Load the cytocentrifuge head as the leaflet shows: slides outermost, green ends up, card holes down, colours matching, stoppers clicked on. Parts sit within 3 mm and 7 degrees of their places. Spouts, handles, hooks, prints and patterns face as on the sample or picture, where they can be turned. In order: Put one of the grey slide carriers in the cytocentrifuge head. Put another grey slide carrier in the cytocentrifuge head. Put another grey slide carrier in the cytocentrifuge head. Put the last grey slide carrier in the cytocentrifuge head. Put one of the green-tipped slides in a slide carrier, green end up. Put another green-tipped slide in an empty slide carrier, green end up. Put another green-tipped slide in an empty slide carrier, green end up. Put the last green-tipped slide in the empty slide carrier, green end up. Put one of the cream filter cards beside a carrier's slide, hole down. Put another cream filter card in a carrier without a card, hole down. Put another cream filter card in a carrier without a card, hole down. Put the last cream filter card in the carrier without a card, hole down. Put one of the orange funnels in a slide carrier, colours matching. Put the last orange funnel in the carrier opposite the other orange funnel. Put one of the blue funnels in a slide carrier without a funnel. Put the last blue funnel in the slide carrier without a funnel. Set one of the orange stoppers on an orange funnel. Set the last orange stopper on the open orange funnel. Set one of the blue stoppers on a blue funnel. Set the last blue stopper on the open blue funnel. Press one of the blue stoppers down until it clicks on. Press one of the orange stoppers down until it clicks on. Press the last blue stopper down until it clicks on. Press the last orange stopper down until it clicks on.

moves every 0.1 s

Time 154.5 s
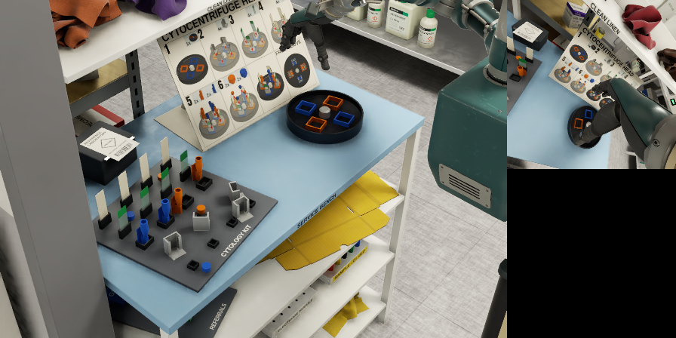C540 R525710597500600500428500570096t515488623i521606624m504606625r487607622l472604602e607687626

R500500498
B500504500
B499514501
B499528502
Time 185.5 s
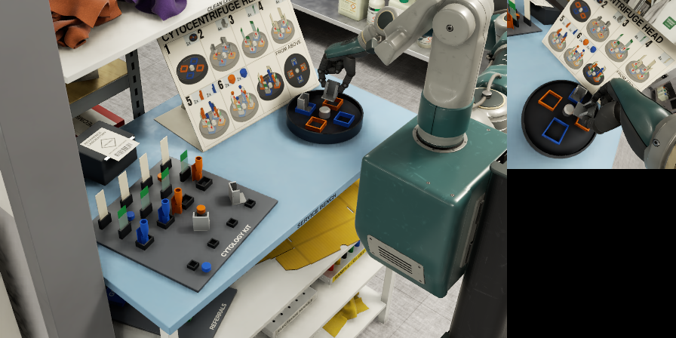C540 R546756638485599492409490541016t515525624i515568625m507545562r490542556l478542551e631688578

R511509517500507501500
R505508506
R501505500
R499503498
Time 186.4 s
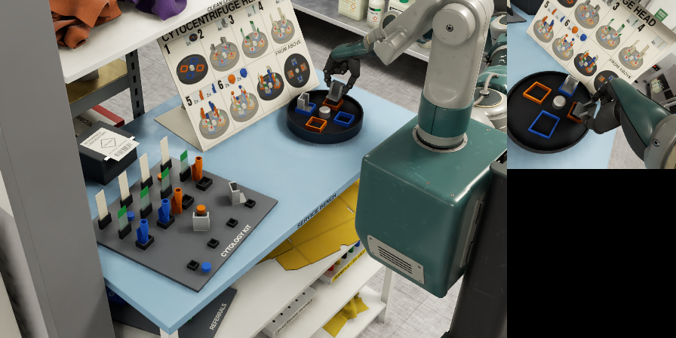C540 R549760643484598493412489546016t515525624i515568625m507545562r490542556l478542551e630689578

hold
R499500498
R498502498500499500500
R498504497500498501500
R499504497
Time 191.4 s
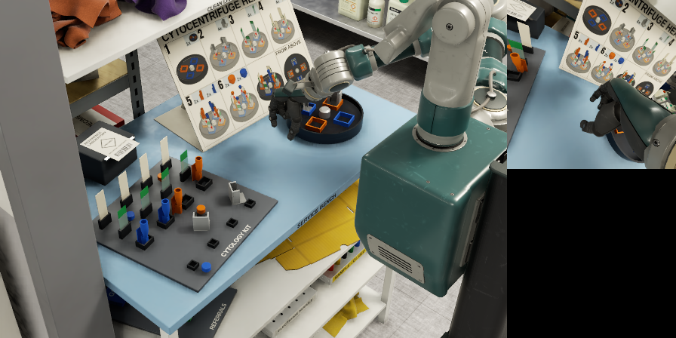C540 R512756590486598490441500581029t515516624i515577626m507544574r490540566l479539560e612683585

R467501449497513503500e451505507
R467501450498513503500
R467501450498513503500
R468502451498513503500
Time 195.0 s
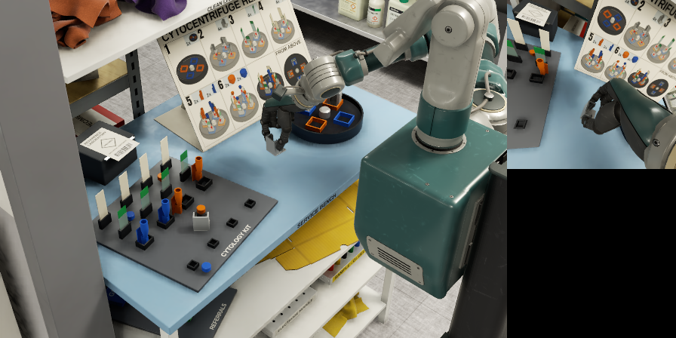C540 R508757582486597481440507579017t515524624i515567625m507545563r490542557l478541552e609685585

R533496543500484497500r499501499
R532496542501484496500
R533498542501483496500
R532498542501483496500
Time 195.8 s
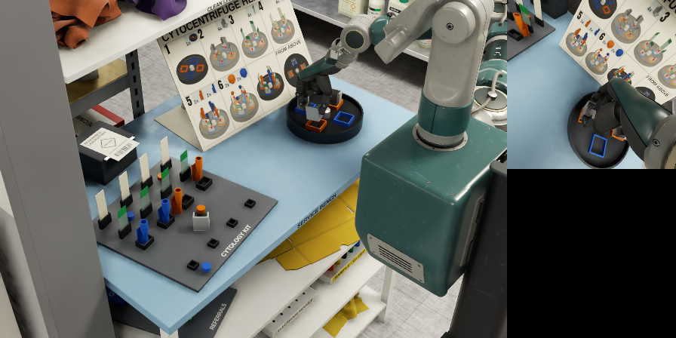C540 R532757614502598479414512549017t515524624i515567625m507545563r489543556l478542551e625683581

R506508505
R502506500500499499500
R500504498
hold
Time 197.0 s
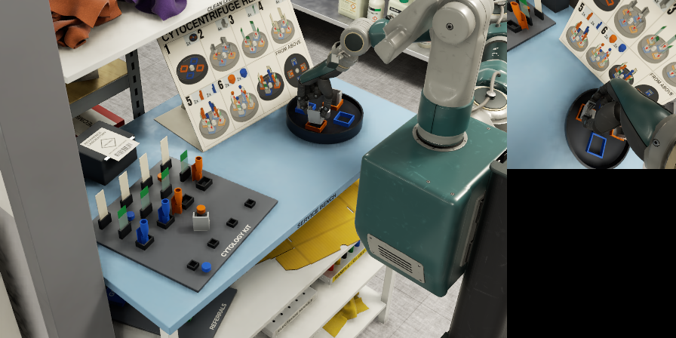C540 R533760616505598480413514547017t515524624i515567625m507545563r489543556l478542551e623684581

R498504498
R499504498
R499504498
R498503498500501501500
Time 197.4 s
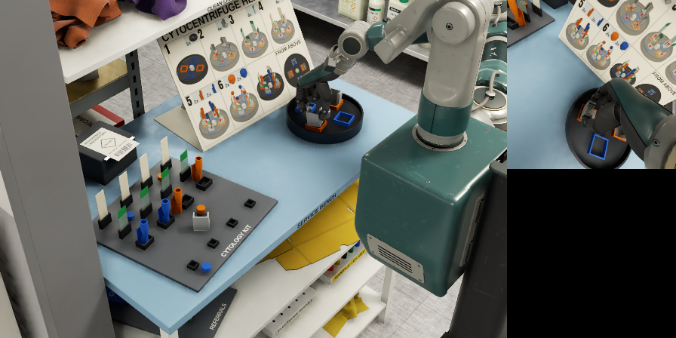C540 R532763616506598480413515548017t515524624i515567625m507545563r489543556l478542551e622684582

R500503499499501504500
R503504499498501507500
R505505500497500509500
R504505499497500510500
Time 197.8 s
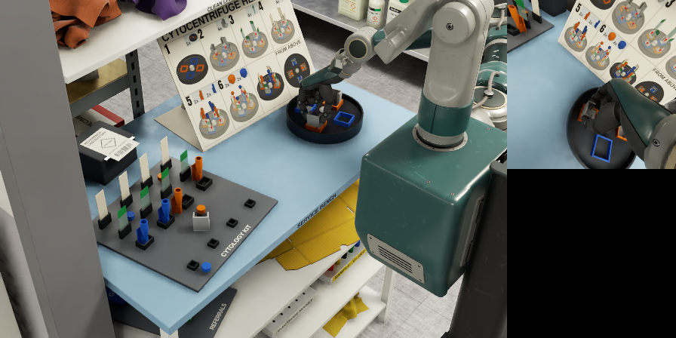C540 R533765616496597477413508548017t515524625i515566625m507545563r489543556l478542551e624686581

R504504500498500509500t502513497i501489497l500500499
R503502500499501505500
hold
hold
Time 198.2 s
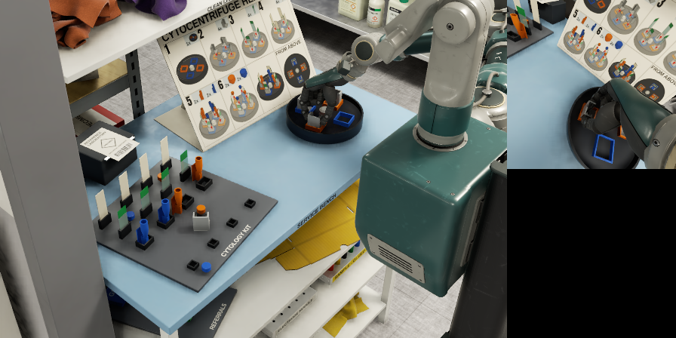C540 R534765616490596475413503549017t516524624i515567625m507545563r489543556l478542551e627688580

R500499498500500500500t501511498i501490498
Rt500505499i500496499
Rt500499500i501500500
Ri500501500
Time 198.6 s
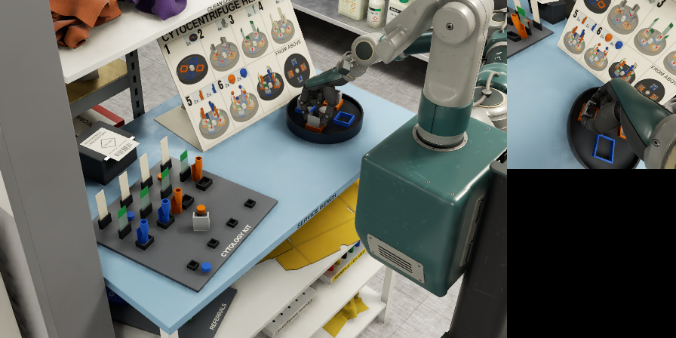C540 R534765616490596475413503549019t516523625i515568625m507545563r489543556l478542551e627688580

Rt500498500i500501500
Rt500498500i500502500
Rt500496500i500504500
Rt500494500i500508500m500499505r500500503l501499504
Rt499496500m500499506r500499504l500499503
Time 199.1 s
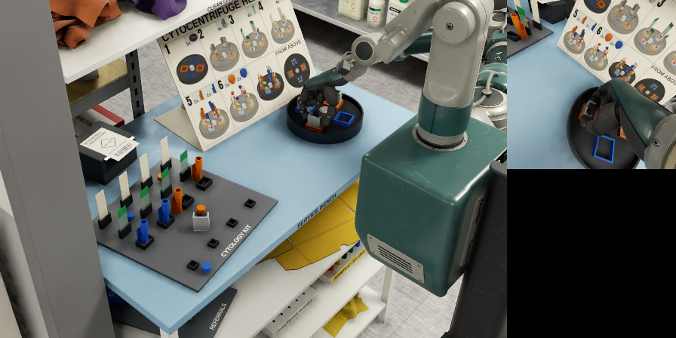C540 R534765616490596475413503549027t516517625i515575625m507544566r489542558l478541553e627688580

Rm500500506r501498507l501498505
Rm499500506r500499504l500500503
Rm499500505r500501503l500500503
Rr500500502l500500502
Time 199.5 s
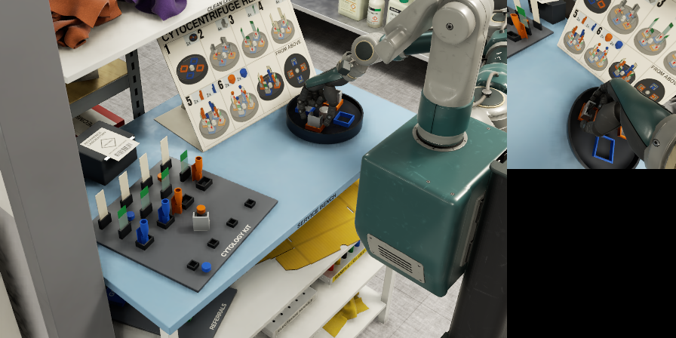C540 R534765616490596475413503549029t515516625i515577625m506544573r490542563l478540557e627688580

R500498498m500500502r500500502
R500497498l501500501
R500488499r500499501l501500501
R499477498r500499501
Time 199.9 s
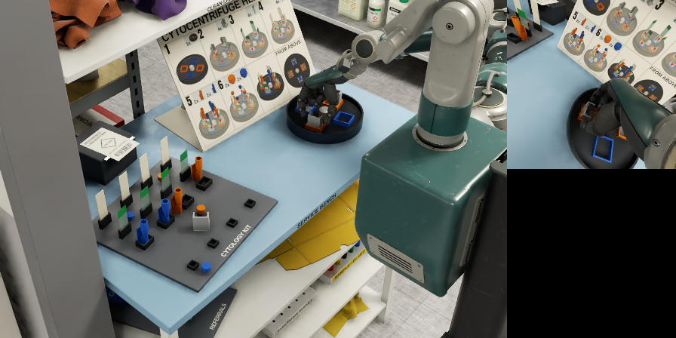C540 R534764616490596475413503549029t515516625i515577625m506544574r490541565l478540558e627688579

R492474488501498500500l500500501
R481481473502495499500r500500501l500499501
R471489461503493499500
R465495454504492499500
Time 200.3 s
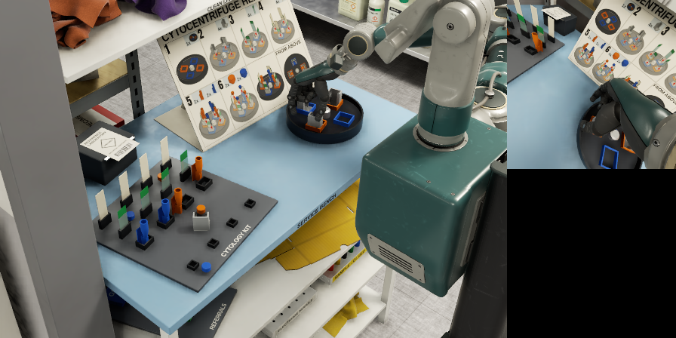C540 R526756606492597478410503543029t515516625i515577625m506544574r490540566l478539559e627686580

R464498452504492499500
R464499451504492499500
R464500451503492499500
R464500451503492499500
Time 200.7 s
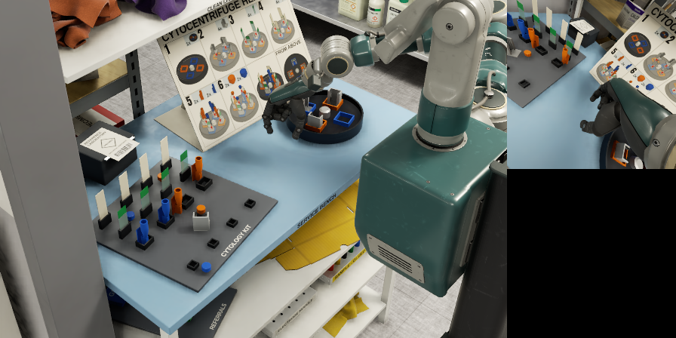C540 R512756587496598482405502533029t515516625i515577625m506544574r490540566l478539559e618685583

R464500451504492499500
R465500451504492499500
R465501451504492499500
R465501451504492500500
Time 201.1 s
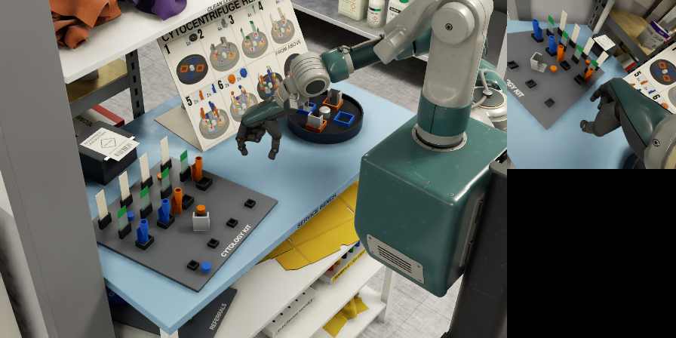C540 R498756568499599487402502522029t515516625i515577625m506544574r490540566l478539559e602686586

R465500451504492500500
R465500451503492500500
R465501451504492500500
R465502452504492500500
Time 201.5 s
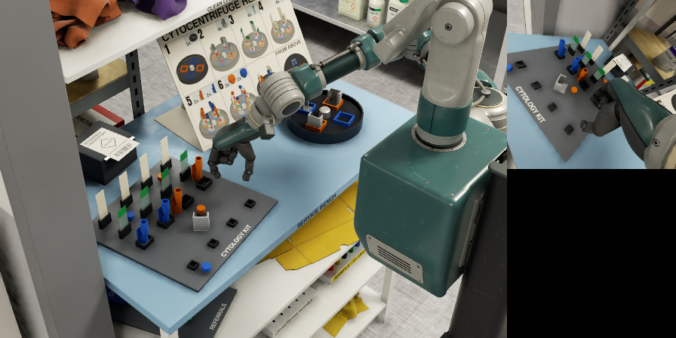C540 R484757550501600493401501511029t515516625i515577625m506544574r490540566l478539559e583688586

R466503452504492500500
R467504454503493500500
R473506461503494501500
R480509471502495501500
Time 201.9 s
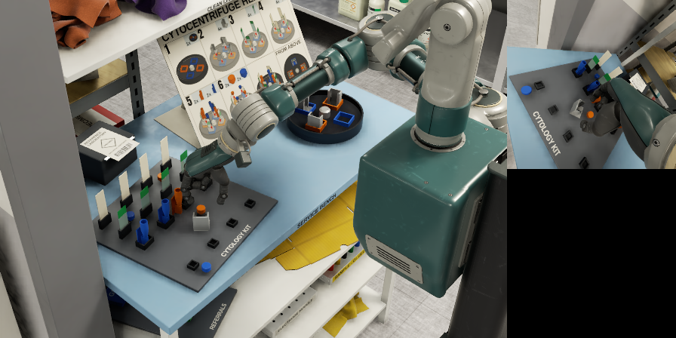C540 R471759533501600497400501501029t515516625i515577625m506544574r490540566l478539559e564692582

R490509484
R496508493501499500500
R500506498
R500505499
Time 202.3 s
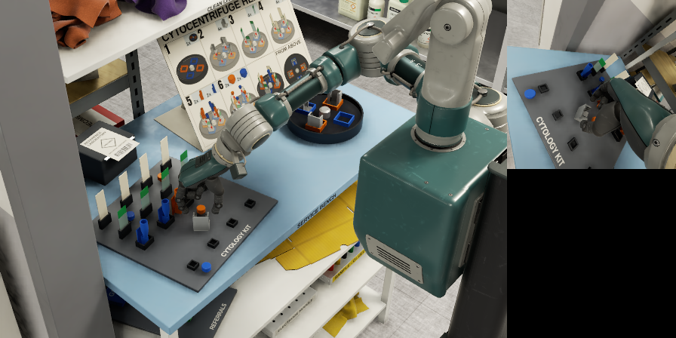C540 R470762531501600498400501500029t515516625i515577625m506544574r490540566l478539559e559694580

hold
hold
hold
R500508499t500504500i500496500
R500516500500499500500t500505500i500495500
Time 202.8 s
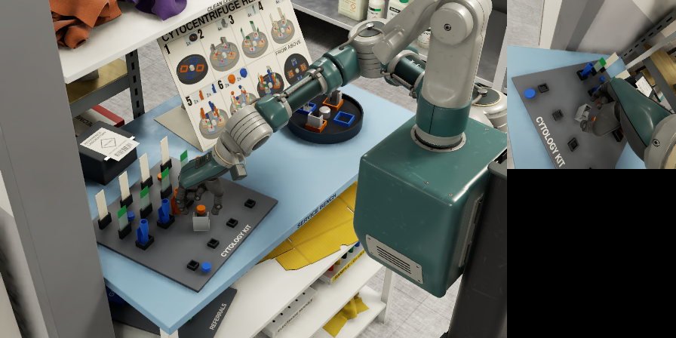C540 R469763531501600498400501500028t515517625i515577625m506544574r490540566l478539559e559695580

R500518500t500505500i500495500
R500512499t500505500i500495500
Rt500504500i500495500
R501502498t500504500i500495500
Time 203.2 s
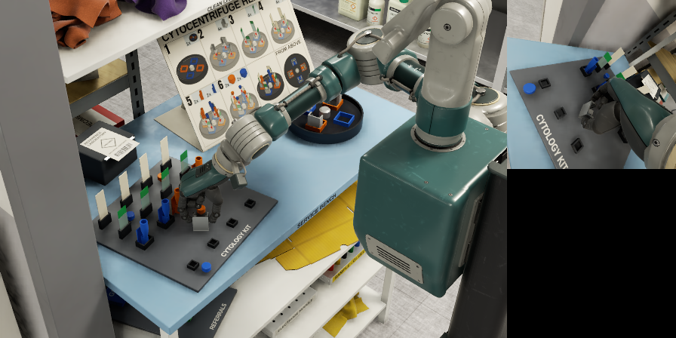C540 R469769531501600498400501499019t515523625i515570626m506544574r490540566l478539559e559699579

Rt500505500i500494500
Rt500502499i500497499
Rt500506498i501493498m500500499r500500499l501500499
R500499499t501511497i502489497m500500497r500500497l501500497
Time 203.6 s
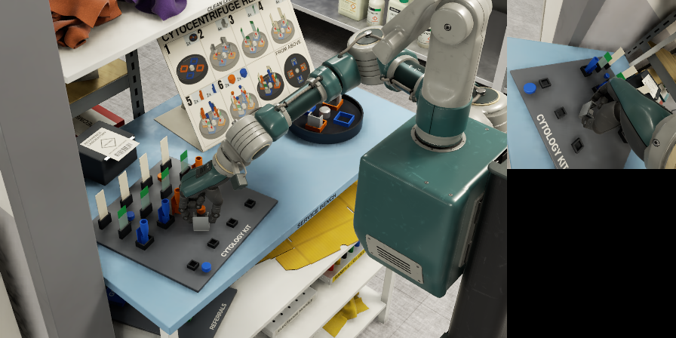C540 R469769531501600498400501499017t515524624i515568625m506544574r490540566l479539559e559699579

R500495499t501512497
R500488499m500500497r500500497l501500497
R500480498t501511498m500500497r500500497l501501497
R506477504500498500500i501489497m500500497
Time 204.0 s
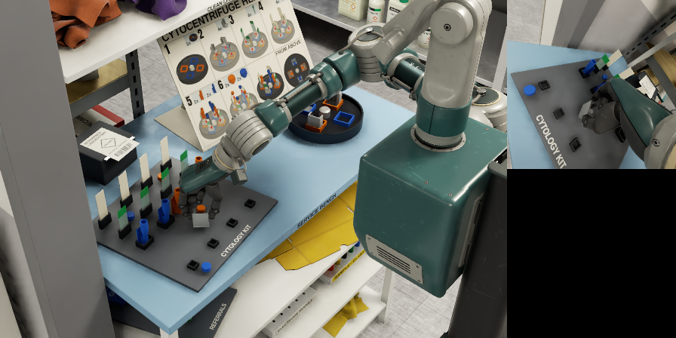C540 R470765531501600498400501499016t515525624i516568625m506544570r490540562l479539555e560697579

R516479516501494500500m500500497r500500497l500500498e523481511
R527484529501490499500m500500497l500500498e535479514
R534489536502487499500m500500497r500501497l500500498e545479515
R538492539502486499500e547483512
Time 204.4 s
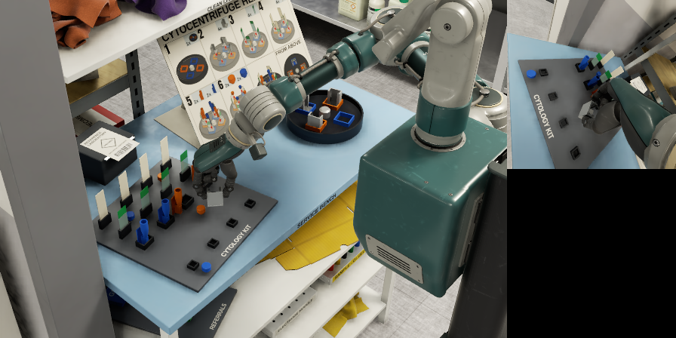C540 R479758541502600500401502487016t515525624i516568625m506544566r490540559l479540553e572689584

R539494540502486499500m500500497r500501498l500501499
R538495539502486498500
R539496539502485498500
R539495540503485499500m500501499r499501499l500501499
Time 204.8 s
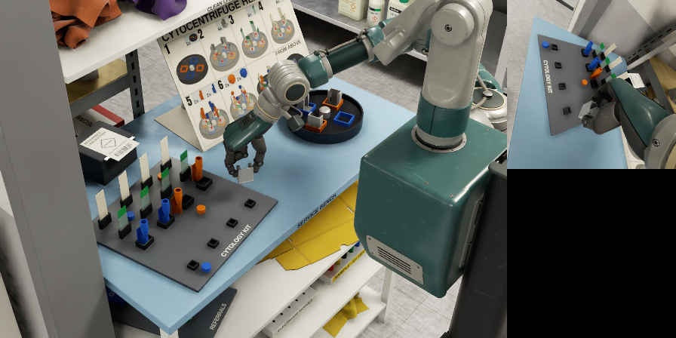C540 R494756557503600502405504468016t515525624i516568625m506544563r490541557l479541552e591685587

R539495540503486499500e542501499
R539496539502486499500e537501497
R539496539502485499500r500501499e533501496
R539496540503485499500
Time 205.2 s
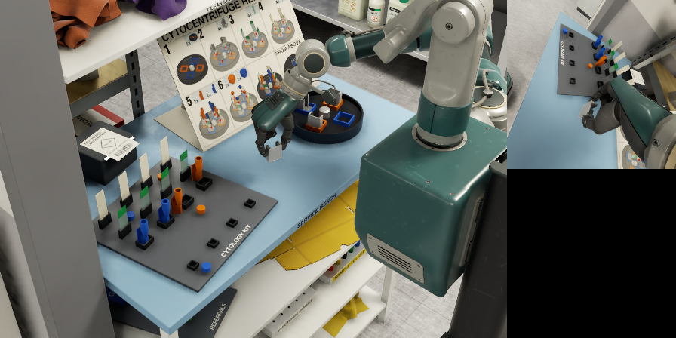C540 R510755574503600506413505451017t515525624i516568625m506545563r490542556l478541551e607686586

R539495540503485499500
R539495539502486499500
R539496539502486499500
R539496539503486499500
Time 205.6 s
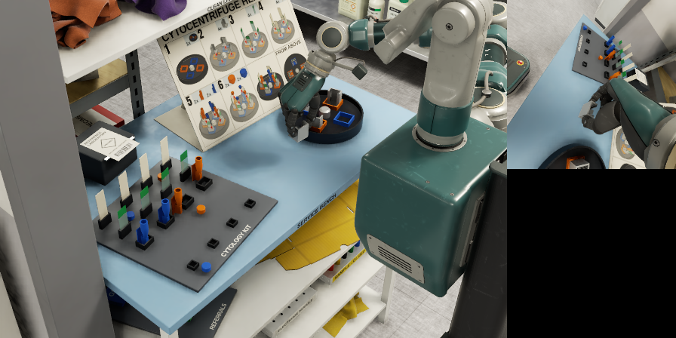C540 R524753588502600509423507437017t515525624i516568625m506545563r490543556l478541551e617687583

R539495539503485499500e513498496
R540496539503485500500e509498497
R539497539503486500500e506499498
R538501538502486500500e502501499
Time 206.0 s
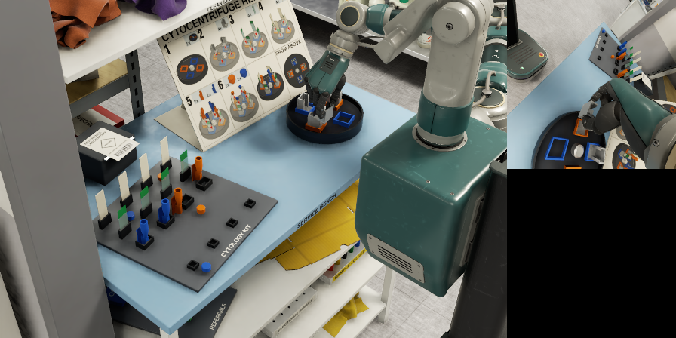C540 R539752605500599512437509423017t515525624i516568625m506545563r490543556l478541551e622687582

R537505537502486499500
R531511530502488499500
R521516520502492500500
R511516510502495500500
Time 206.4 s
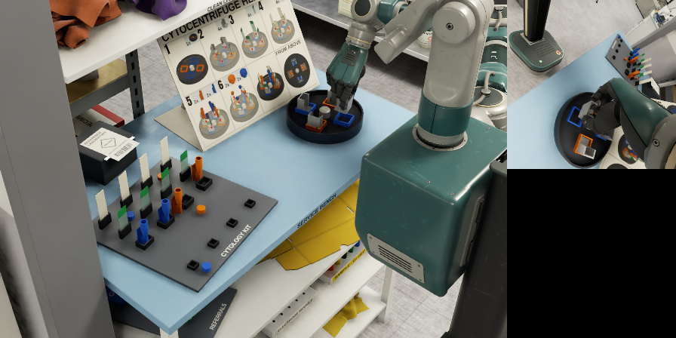C540 R553756620497599514452511413017t515525624i516568625m506545563r490543556l478541551e621688582

R504512503
R500507499
R499504498
hold
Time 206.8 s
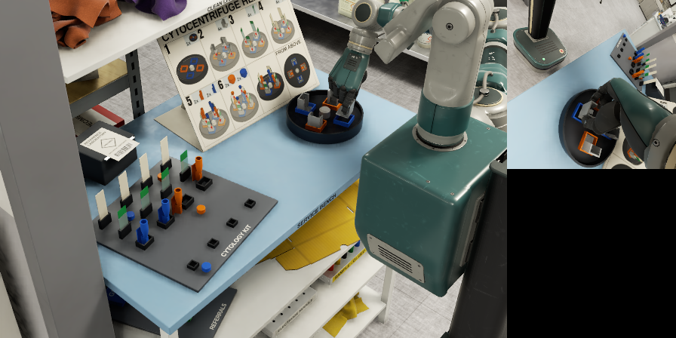C540 R554759621497599515454512412017t515525624i516568625m506545563r490543556l478541551e620689582

hold
hold
hold
Rt502512498i501490498
hold
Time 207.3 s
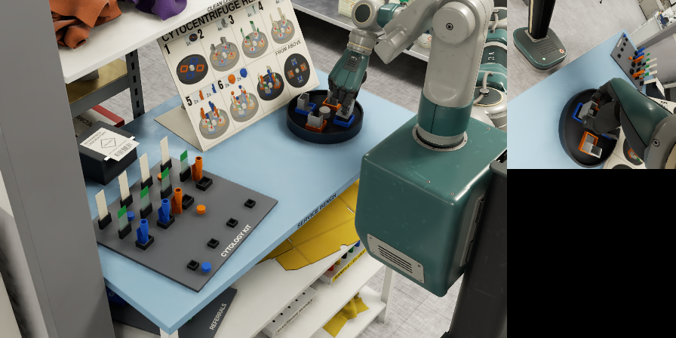C540 R554760621497599516454512412016t516525624i515568625m506545563r490543556l478541551e620689582

hold
hold
R500500499
R501502499
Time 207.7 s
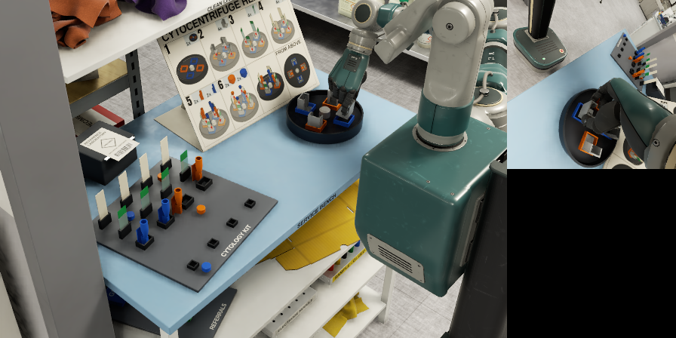C540 R554760621497599516454512412016t516526624i515569625m506545563r490543556l478541551e620689582

R501504499501500501500
R501505498
R500504498
R500503497
